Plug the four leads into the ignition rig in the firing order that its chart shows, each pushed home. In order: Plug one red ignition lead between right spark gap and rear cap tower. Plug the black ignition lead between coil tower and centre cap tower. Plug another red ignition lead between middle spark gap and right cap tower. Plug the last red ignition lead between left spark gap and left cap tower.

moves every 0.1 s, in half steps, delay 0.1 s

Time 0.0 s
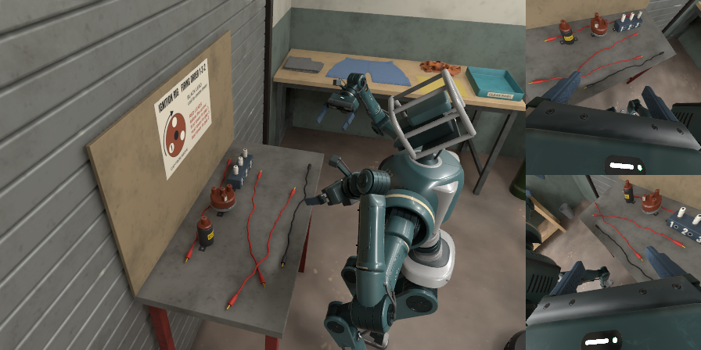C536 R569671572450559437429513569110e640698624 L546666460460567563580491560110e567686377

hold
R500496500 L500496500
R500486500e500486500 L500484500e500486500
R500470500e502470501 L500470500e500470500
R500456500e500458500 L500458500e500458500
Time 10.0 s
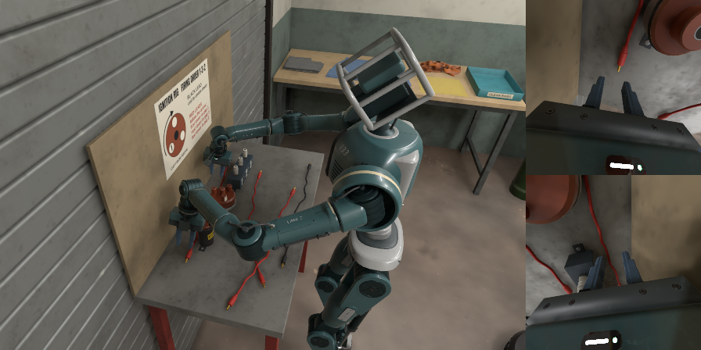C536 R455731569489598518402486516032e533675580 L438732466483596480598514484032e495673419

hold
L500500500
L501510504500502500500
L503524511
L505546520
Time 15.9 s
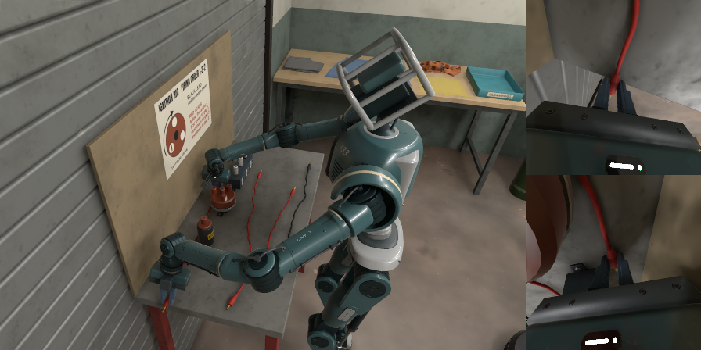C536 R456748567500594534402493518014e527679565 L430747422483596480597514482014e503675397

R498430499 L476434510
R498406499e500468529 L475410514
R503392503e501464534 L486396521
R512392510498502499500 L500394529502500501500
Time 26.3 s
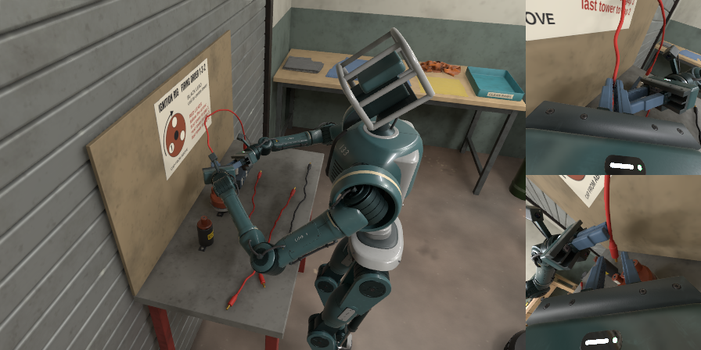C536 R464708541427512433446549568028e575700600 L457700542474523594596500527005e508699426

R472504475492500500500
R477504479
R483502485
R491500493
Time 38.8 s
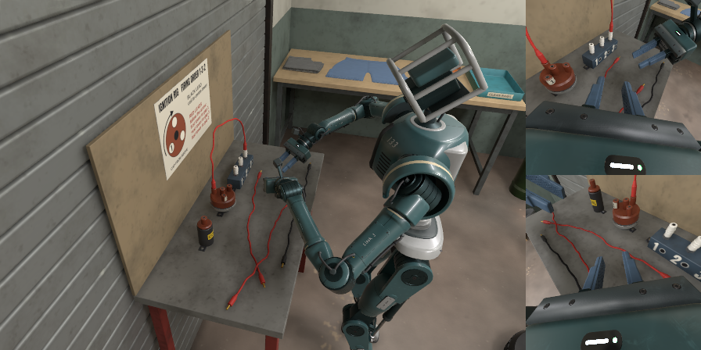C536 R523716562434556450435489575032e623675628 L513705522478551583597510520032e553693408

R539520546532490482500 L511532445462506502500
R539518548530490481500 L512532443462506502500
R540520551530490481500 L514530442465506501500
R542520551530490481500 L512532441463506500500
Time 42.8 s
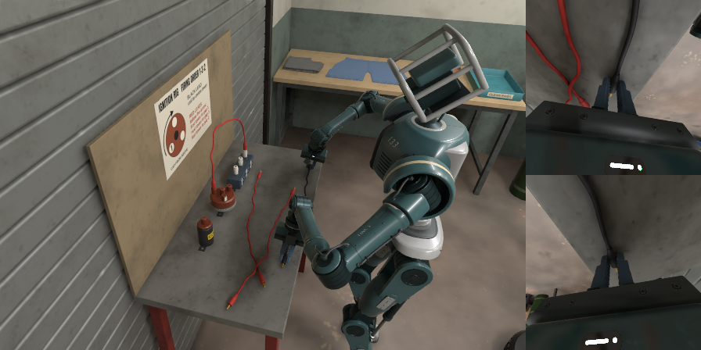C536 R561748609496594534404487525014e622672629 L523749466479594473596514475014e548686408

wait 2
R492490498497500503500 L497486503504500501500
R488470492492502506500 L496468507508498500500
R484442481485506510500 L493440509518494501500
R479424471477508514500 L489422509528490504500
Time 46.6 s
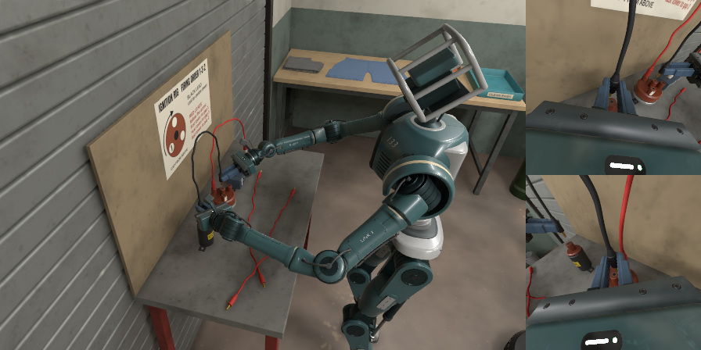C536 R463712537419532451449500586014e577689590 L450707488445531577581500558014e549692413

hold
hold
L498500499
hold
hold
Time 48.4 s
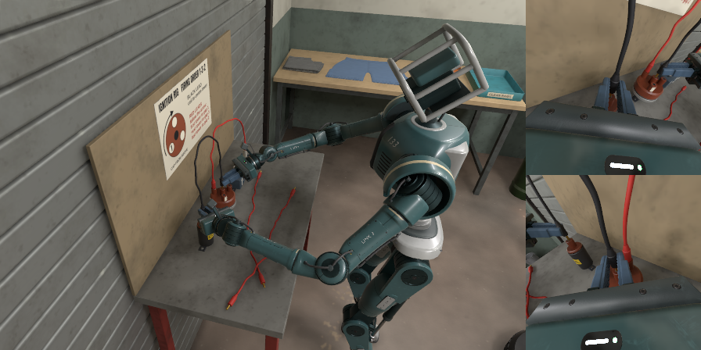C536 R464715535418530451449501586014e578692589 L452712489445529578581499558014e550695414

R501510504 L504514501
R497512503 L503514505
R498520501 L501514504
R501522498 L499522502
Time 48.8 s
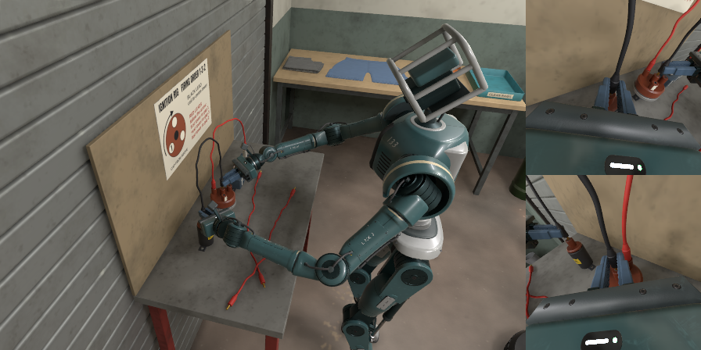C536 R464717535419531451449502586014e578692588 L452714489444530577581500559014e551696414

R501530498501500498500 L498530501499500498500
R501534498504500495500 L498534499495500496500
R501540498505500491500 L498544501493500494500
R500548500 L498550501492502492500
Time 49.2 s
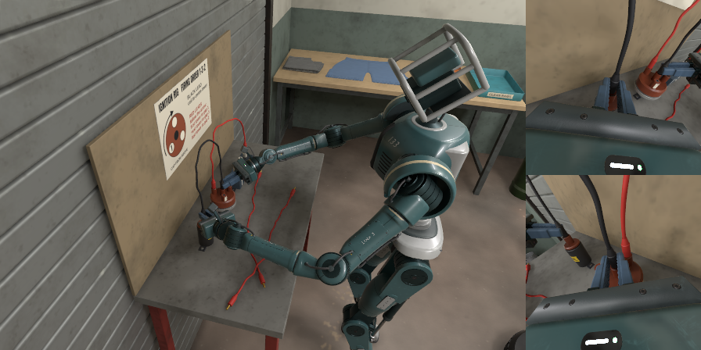C536 R464719535418531452449501586014e578693586 L452716489444530577581500559014e551697416

R501548498 L498550501
R501546498 L498548501
R501532498502498492500 L498534501493500494500
R501518498502498494500 L499520502497500495500
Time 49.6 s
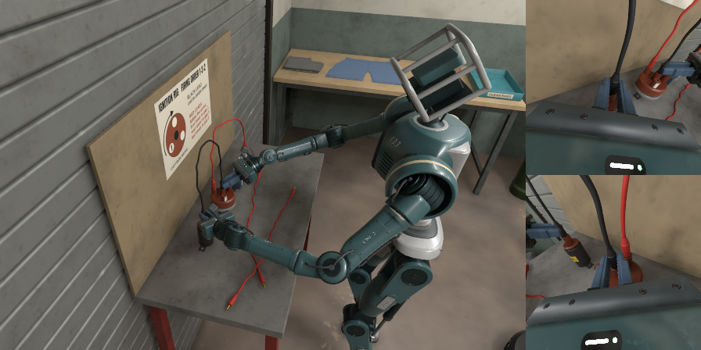C536 R464719535418531452450501586014e578693586 L452717489444530577581500559014e551697416

R500508500501498496500 L499510502499502498500
R500500500499498498500 L499502502
R501498498 L499500502
hold
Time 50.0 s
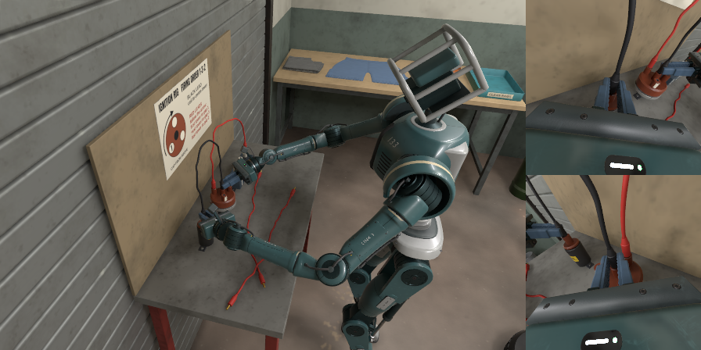C536 R464719535418531451449501586014e578693587 L452717489444530577581500558014e551697415

hold
L498498499
R500498500 L498496499
hold
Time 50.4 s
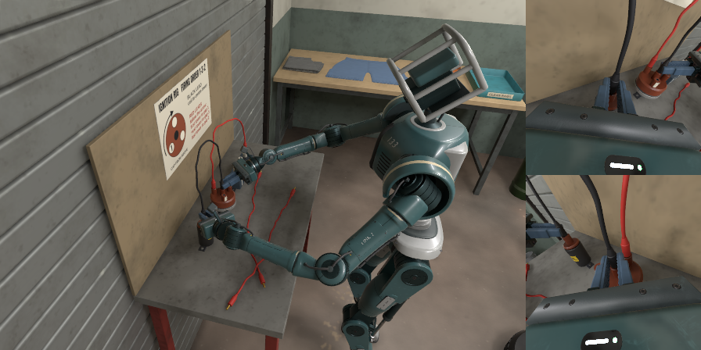C536 R464719535418531451449501586014e578693587 L452717489445531578581500558014e551696415

hold
R502498501498500499510 L498496499502498501510
hold
R502500499500498500500
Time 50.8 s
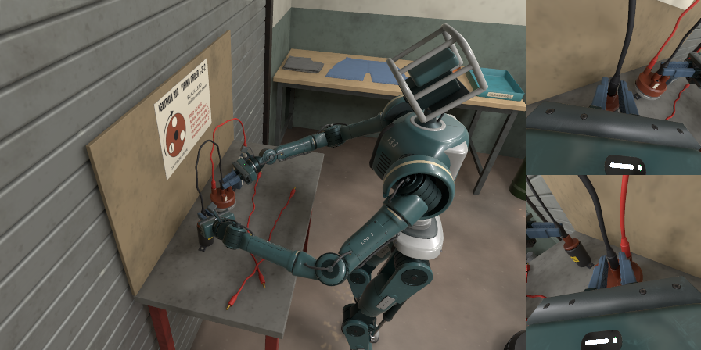C536 R464719535418531451449502586024e578693588 L452716489444530577581500559024e551696415

R500500500
R502500501 L502502499
R515496506 L510498486
R533494515 L520496472498502499500
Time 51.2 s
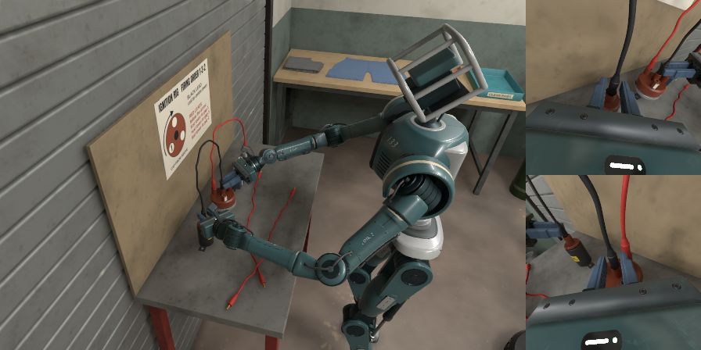C536 R465719535419531451449502586024e579693589 L453716488444530577581500559024e552696414

R557494526505498495500 L533496449492504500500
R574498531513496489500 L541500435484508500500
R573502529521492485500 L539504436475512499500
R564508522526490482500 L531510446467516499500
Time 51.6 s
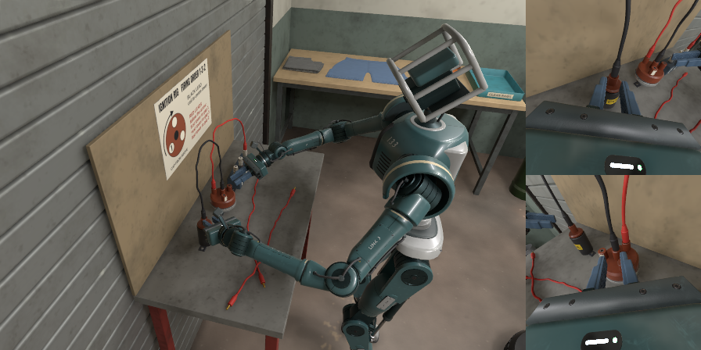C536 R479718541422540452446497584024e588693601 L460716476448539576584506554024e557692402

R557510520528490481500 L525512453465516501500
R555512517529490479508 L524514453465516501508
R556512515529490479500 L526514451465516501500
R556514515528490481500 L524516451465516501500
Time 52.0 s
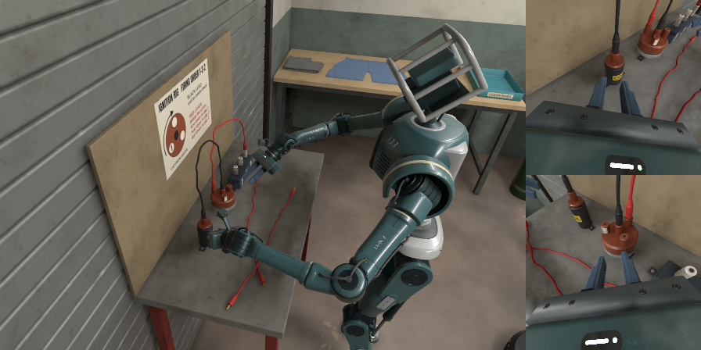C536 R491720545433560457439489579032e591688608 L466718465457558569590518541032e557685395

R557516518528490481500 L524518453465516499500
R557514518529490479500 L522518452465516499500
R558516516529490479500 L520518450463516500500
R556516515529490479500 L520520450463516500500
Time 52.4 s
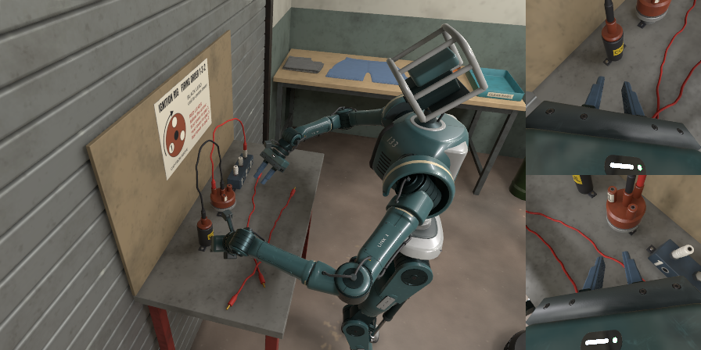C536 R503723549446577467432482571032e593683612 L470722455465575556593527524032e558679391

R554518515529490479500e495474511 L520518451465516501500
R554516515528490481500 L519520453465516499500
R554516515528490481500 L517520453465516499500
R552516514529490479500 L517518455465516501500
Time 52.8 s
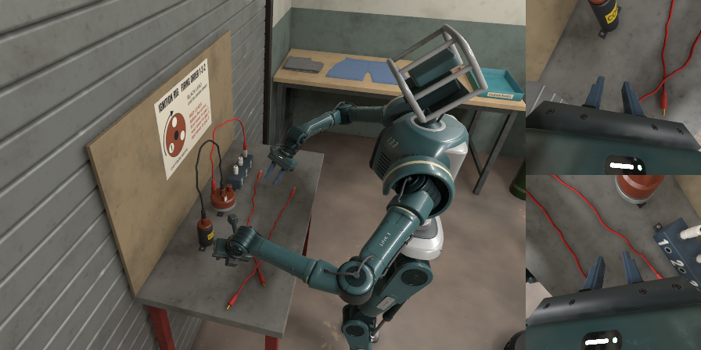C536 R515727552459589481424479562032e592678613 L474726445471587539595530505032e558676389

R548516513529490479500 L516520457465516501500
R546516513528490481500 L514520458465516501500
R544516512528490481500 L513520460465516499500
R542516514529490479500 L513518462465516499500
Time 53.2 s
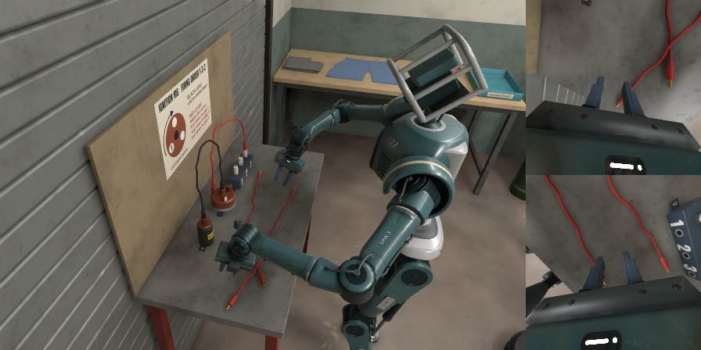C536 R525730555474596498417478551032e589676612 L478730436474595519595529485032e558674389

R538516513529490479500 L510516465465516501500
R536514512528492481500 L509516467465516501500
R530512510528492481500 L508516471465516501500
R526512509528490481500 L507516473465516499500
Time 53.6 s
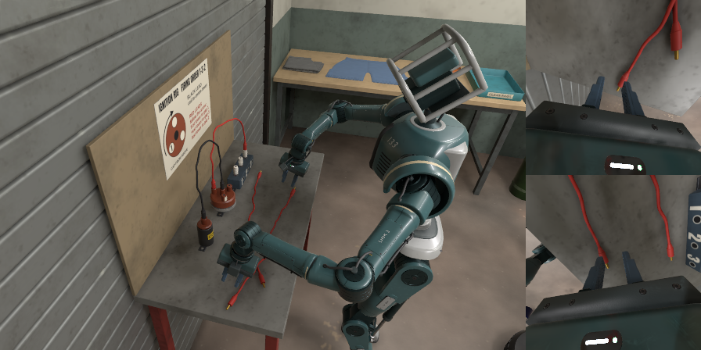C536 R532733558487598517411481541032e584675608 L480733429475597497592523467032e557674389

R523512508526490482500 L506514479467514499500
R517510507521492485500 L503512482473512501500
R513512506515496490500 L503510488481508501500
R509512505510498494500 L502510492490504499500
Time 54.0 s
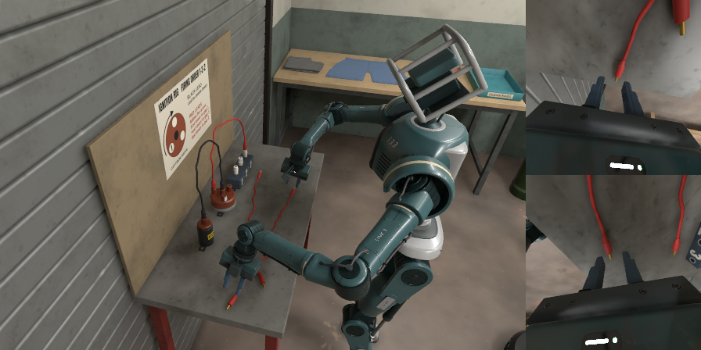C536 R536735559496595532407485533032e579675603 L481736425474594480588515455032e555674391

L501508496
R502502501501500498500 L501504498498500499500
hold
hold
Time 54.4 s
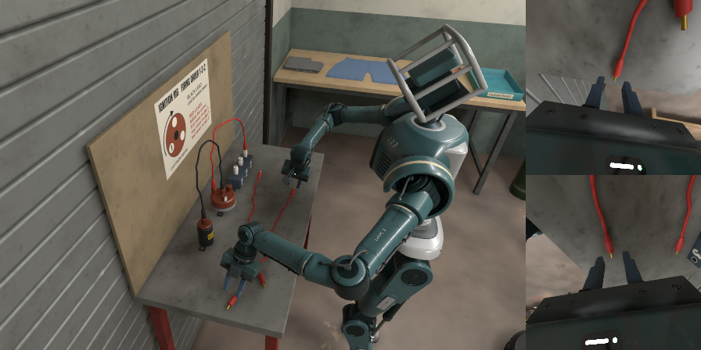C536 R537736559498594534406486532032e579675603 L481737424474594478588514454032e555675392

R499514502500502500500 L498514499
R501528502500504500500 L498530499
R501544504500506500500 L500546500
R501548504500506500500 L500550500
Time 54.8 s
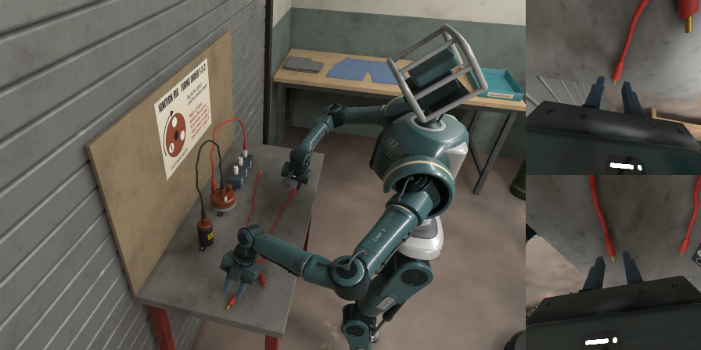C536 R537742560499594534407486535032e579677602 L481742424474594478588514455032e555676393

R501542502 L502542501
R500526500 L500526500
R500512500
L500504500
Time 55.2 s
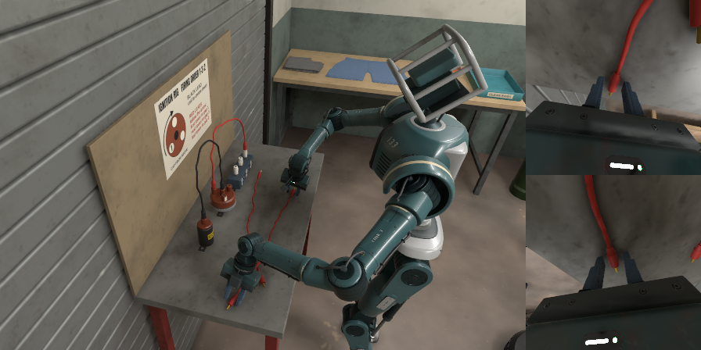C536 R537748560500594534408486536032e580680601 L481748424474594478588514455032e555679394

hold
R500504500500500500468 L500502500500502500468
hold
hold
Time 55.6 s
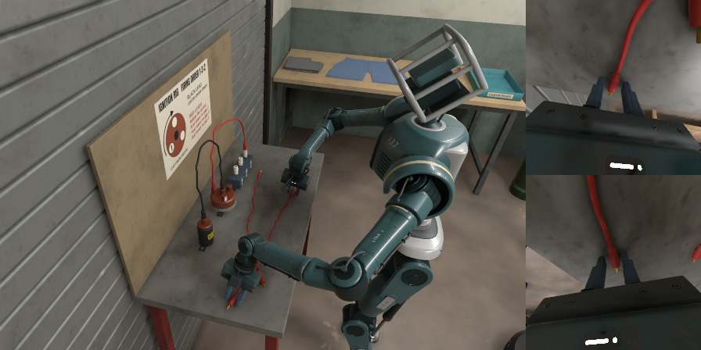C536 R538748560500594534408487536018e580680601 L481749424474594478588514454021e555679394

hold
hold
hold
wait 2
R498488499497502503500 L500486506504498501500
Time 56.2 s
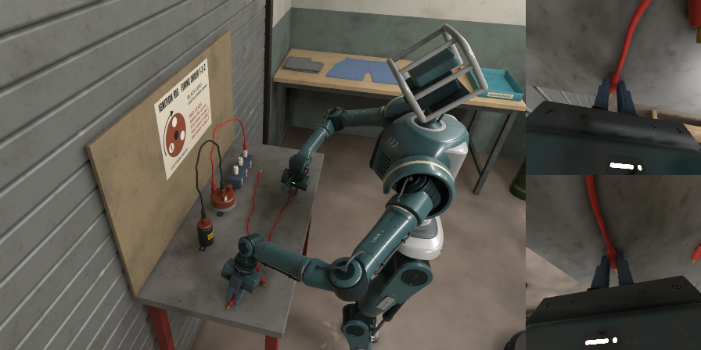C536 R537748560500594534408487536014e580680601 L481749424474594478588514454014e555679394

R494470498495502505500 L503468513508496500500
R490444499487504511500 L504442522516492500500
R489428501481508516500 L508428531525488499500
R486424506476510518500 L509424542532486498500
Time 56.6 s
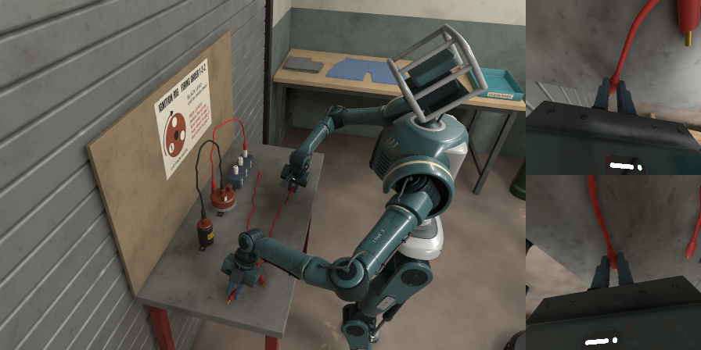C536 R536740560495596528410484539014e582676606 L481740427474595485589518459014e556675391

R482430512474510520500 L508430548534484499500
R479434517473510522500 L505434555535484499500
R480434521473510522500 L506434560535484499500
R478436527474510520500 L507436566533484501500
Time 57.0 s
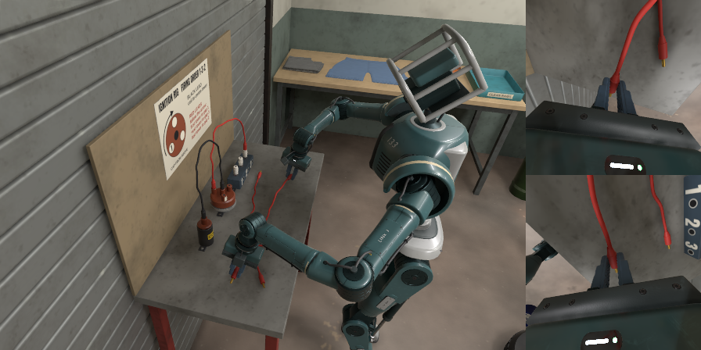C536 R532725563482598511416479549014e591671616 L483725438475597507593526475014e557672389

R475438530473510522500 L505438570533484501500
R470442533473510522500 L504442576535486499500
R469446537473510522500 L503444580535486499500
R468448539474510520500 L502446582535484499500
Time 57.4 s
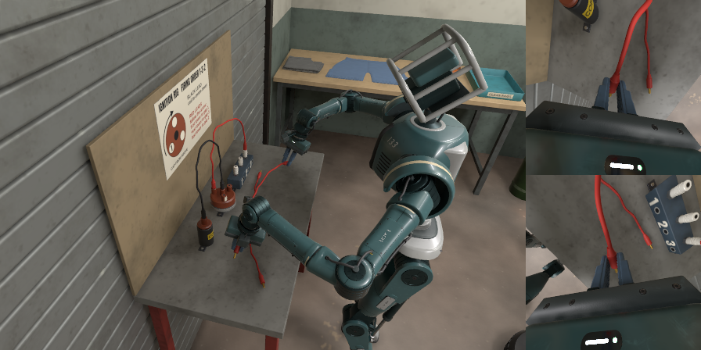C536 R526712569467594493423477560014e602667623 L484712453473592527595530493014e555672390

R468450541474510520500 L501450585535484499500
R465454542475510522500 L499454587535484501500
R464460542475510522500 L498458589535484501500
R462464541473510522500 L498462591535486499500
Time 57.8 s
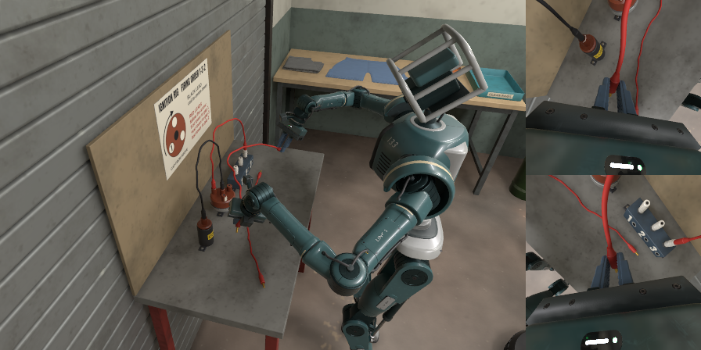C536 R519702578452585480432478570014e610666627 L484702472468583546595530513014e552675395

R460468541473510522500 L495468592535486499500
R458474540473510522500 L493474592535484501500
R456480538473510522500 L492480589533484501500
R455486535475510522500 L489484590533484501500
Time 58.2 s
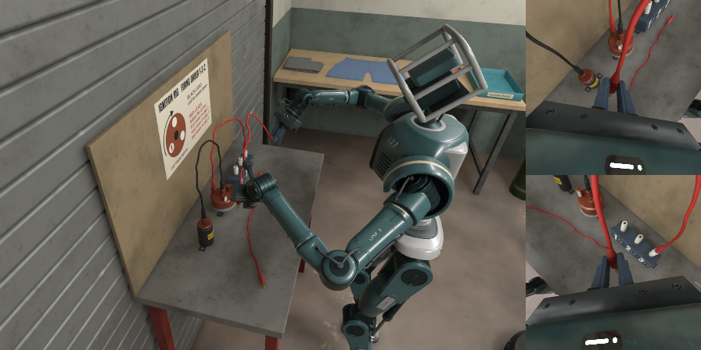C536 R511695587438571468440483578014e615667628 L483695491462569562592524530014e548680402

R454492533475510522500 L486490589535484499500
R452500530473510522500 L484500587535484499500
R451508526474510520500 L483506584535484501500
R450516522476510520500 L481514582535484501500
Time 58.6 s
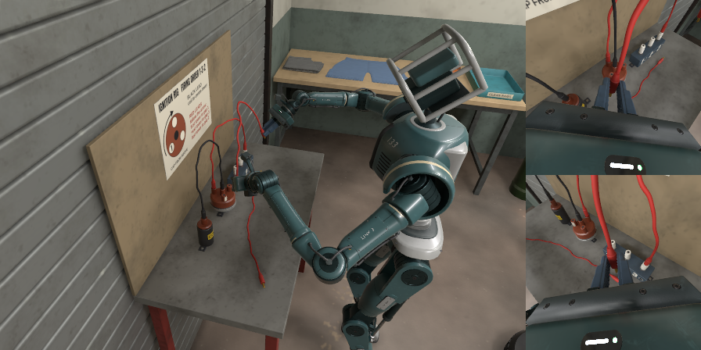C536 R501694593425554461448490585014e615673627 L480694510454552572588514546014e546689413

R448524517475510522500 L478522581535484501500
R445538512478508519500 L472536579529486500500
R444548507482508514500 L470548577523488500500
R449552498489506509500 L472552563515492500500
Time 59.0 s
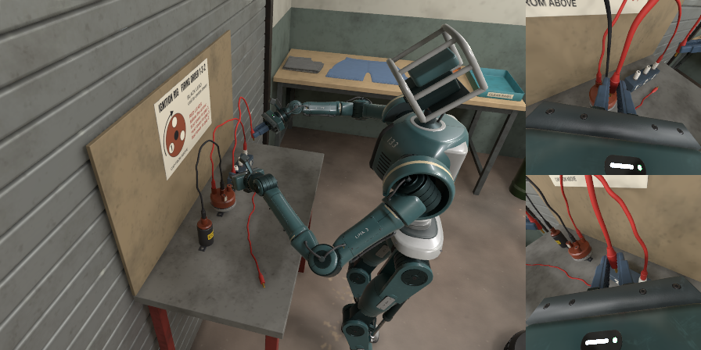C536 R489700597416535458455498589014e609684621 L475700527446535577582502557014e548699429

R458552493 L476552549
R467546491 L480544536
R473538493 L482538528
R479530492 L488530522
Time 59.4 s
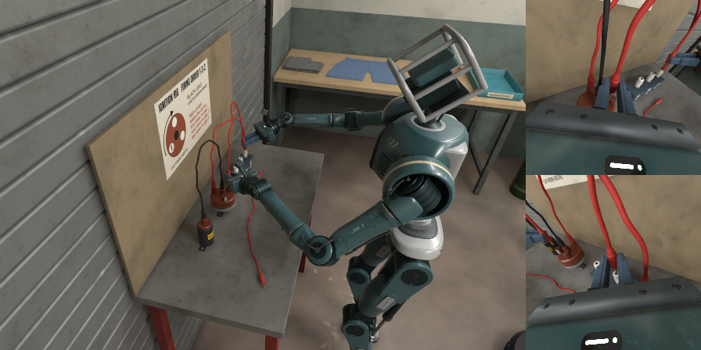C536 R480710596414531459457500590014e602690613 L470710537444532577581500559014e548701438

R485522494 L491522516
R493512496 L494510507
hold
hold
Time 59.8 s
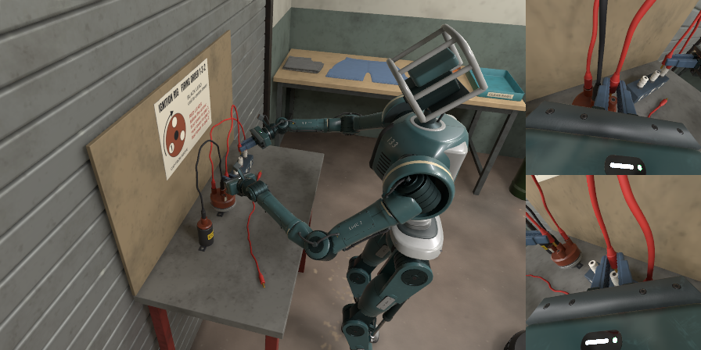C536 R478714595414531459457500590014e599692611 L468714540444532577581500559014e547701441

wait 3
R499498502
hold
R498498501
hold
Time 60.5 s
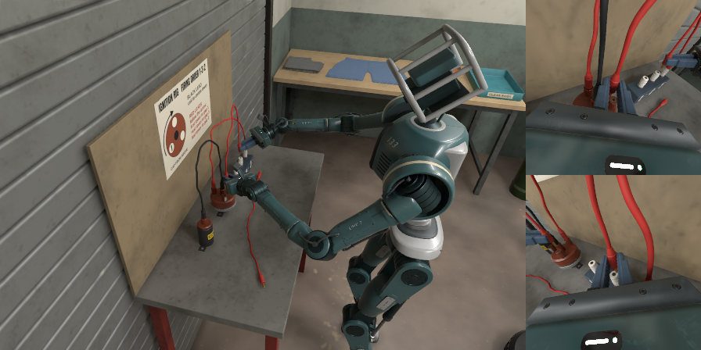C536 R478714595414531459457500590014e599691611 L468714540444532577581500559014e547701441

hold
R502502492495500509500 L507504506502500501500
R506504487489500516500 L514508510
R507512490492500514500 L512512510502500501500
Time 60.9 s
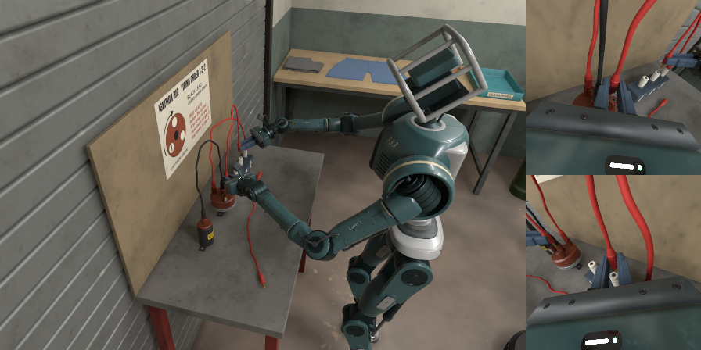C536 R478714594413527458457500590014e600695609 L469715541444531577581500559014e548702441

R504512495 L507512504
R501514496 L502514501
R501514498 L500512500
R498510499 L499510502
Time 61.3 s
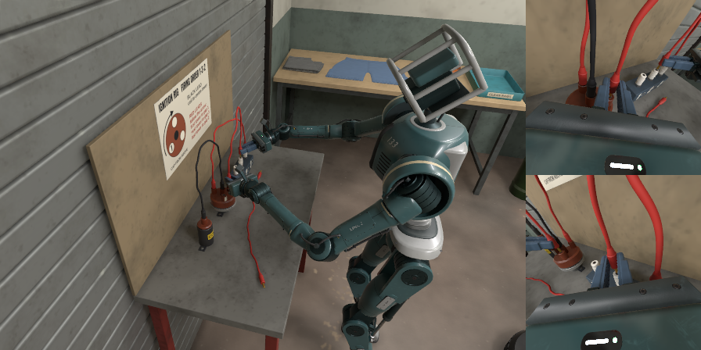C536 R479717593412522458457500590014e601698607 L470717542444531577581499559014e549703442

R496504499 L497506503
R499504498 L496506501
R503504497 L497508497
R504506499 L499508496
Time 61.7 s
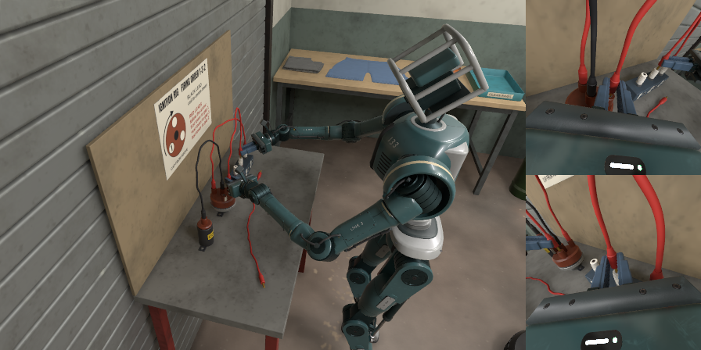C536 R479717593412522458457500590014e601698606 L470718542444530577581499558014e549703442

R505506504 L503510497
R501508504 L504508501
R498510506 L503506505
R498516501 L501514502
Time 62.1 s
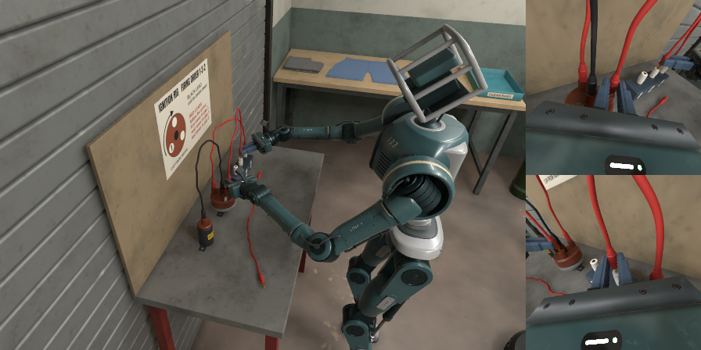C536 R479718593412522457457500590014e601699606 L470719542444530577581500559014e550704442

R500522500501500498500 L498522499
R501532498501500496500 L498532499497500497500
R501532498504500495500 L498534501495500496500
R502540499504500493500 L499542502493500494500
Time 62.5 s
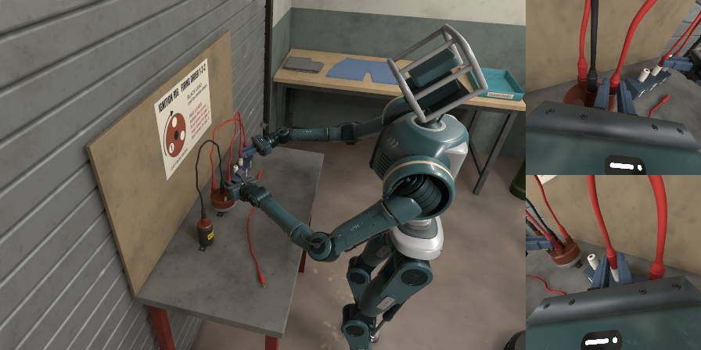C536 R479721593412522458457500590014e600700604 L470721542444530577581500559014e550703443

R501546498503498490500 L498550499491500493500
R500546500 L498550499
R500544500 L498548501
R502532501502498492500 L498534501493500494500e497498497
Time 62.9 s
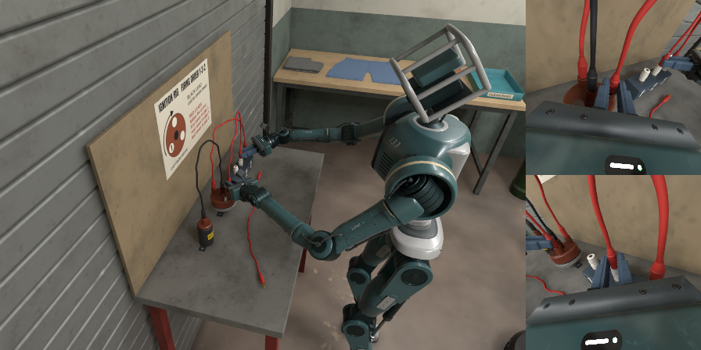C536 R479721593412522458457500590014e599700603 L470721542444530577581500559014e549703443

R502518501502498494500 L499520502495500495500e498498493
R500508500501498496500 L500510500497500497500e501502496
R500500500501500498500 L500502500501500498500e502502499
R502498501500500500500 L500500500e500498500
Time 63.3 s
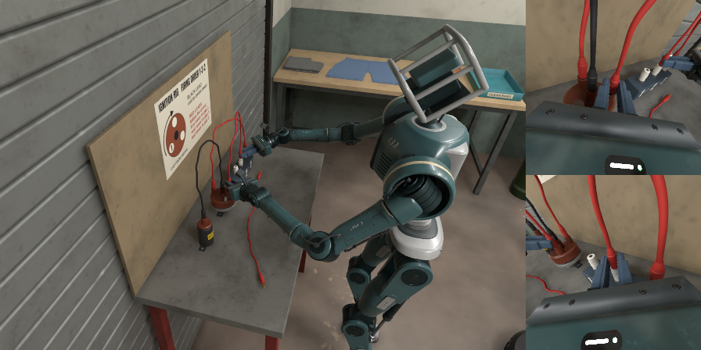C536 R479721593412522458457500590014e600700605 L470721542444530577581500559014e549703442

Le500498500
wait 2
R500496500 L498498499
R499494502
L498496501
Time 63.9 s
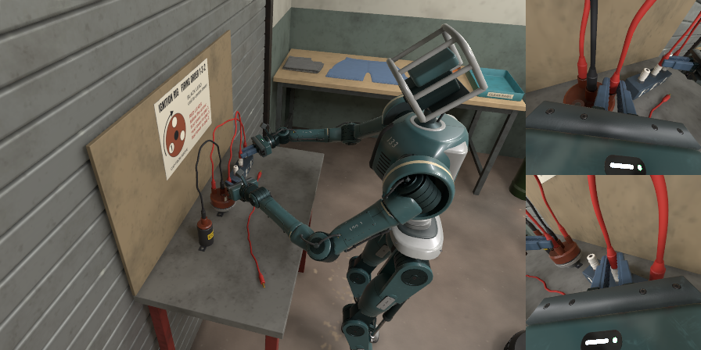C536 R479721593412522458457500590014e600700605 L470721542444531577581500559014e549703442

hold
hold
R500500500 L500500500500500500500
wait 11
R500500500500500500510 L500500500500500500510
hold
hold
